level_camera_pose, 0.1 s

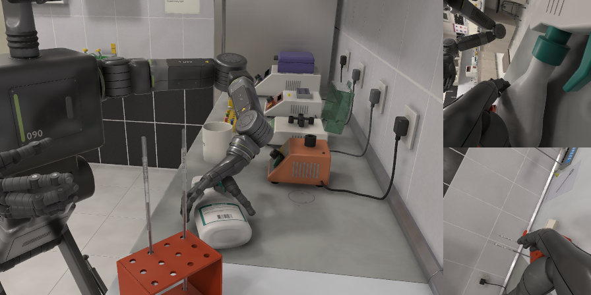R -247 243 530, 84 -15 53, 55 17 -82, 96, tips 15 -12 123, 21 106 124, 4 106 125, -13 107 122, -28 104 102. L 0 467 730, 13 79 -60, 98 0 21, 96, tips 15 27 114, 21 -120 115, 4 -120 116, -13 -122 112, -29 -118 91. Camera 1409, 0 38 93, 100 -1 0
R438561382584485553555517418096t500500500i500500500m500500500r500500500l500500500 L500617432513579440598500521096t500500500i500500500m500500500r500500500l500500500

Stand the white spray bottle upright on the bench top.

Lt500501500i500499500r500499500
